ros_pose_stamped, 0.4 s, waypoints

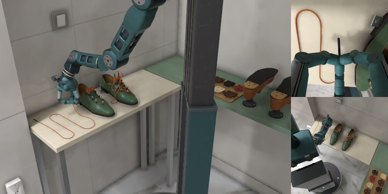R 457 -278 67, -5 -6 -100, -91 -41 7, 0, tips 0 -7 138, 7 4 138, -6 4 136. Base. Camera 148 1215 934, -4 -87 -49, -100 5 -1
pose: {position: {x: 0.4574, y: -0.2785, z: 0.0672}, orientation: {x: 0.840, y: -0.541, z: -0.004, w: 0.039}}
gripper: {position: 0.0000}
thumb: {thumb_x: 0.0000, thumb_y: -0.0075, thumb_z: 0.1377}
index: {index_x: 0.0071, index_y: 0.0041, index_z: 0.1377}
middle: {middle_x: -0.0063, middle_y: 0.0036, middle_z: 0.1364}
base: {forward: 0.0000, left: 0.0000, turn_left: 0.000}

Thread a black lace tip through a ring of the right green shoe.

pose: {position: {x: 0.4357, y: -0.2755, z: 0.0659}, orientation: {x: 0.984, y: -0.144, z: -0.029, w: 0.105}}
thumb: {thumb_x: 0.0000, thumb_y: 0.0013, thumb_z: 0.1317}
index: {index_x: -0.0038, index_y: -0.0019, index_z: 0.1295}
middle: {middle_x: 0.0020, middle_y: -0.0010, middle_z: 0.1300}
base: {forward: -0.0001, left: 0.0000, turn_left: 0.000}
